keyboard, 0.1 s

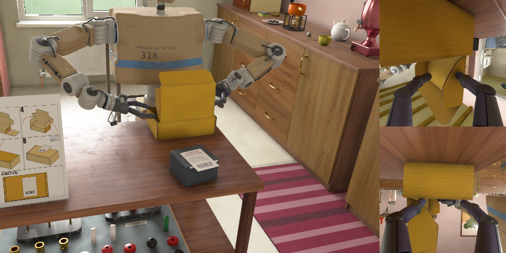R -114 612 1346, 89 32 32, -34 0 94, 70, tips 0 -43 146, 0 43 146. L 103 579 1406, -54 10 -84, 84 1 -54, 48, tips 0 34 147, 0 -30 146. Base. Camera 1497, 3 44 90, 100 -6 0

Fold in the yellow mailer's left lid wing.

L> a1 x17
